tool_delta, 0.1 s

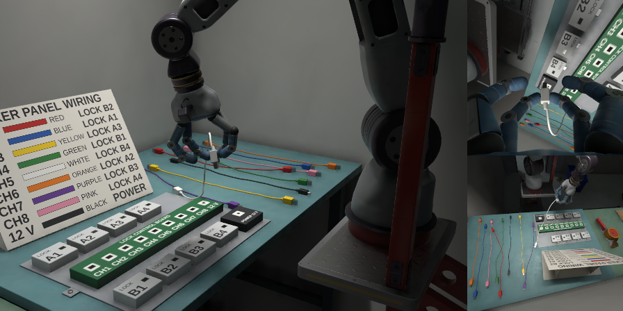R -40 335 1011, 27 96 9, -95 26 16, 47, tips 18 -31 131, 18 32 130, -18 13 145, -18 -14 145. Base. Camera 533, 0 31 95, 100 -1 0

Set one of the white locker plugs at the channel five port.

R508558521493486522501i500500500m500487494r500513494 B500500500
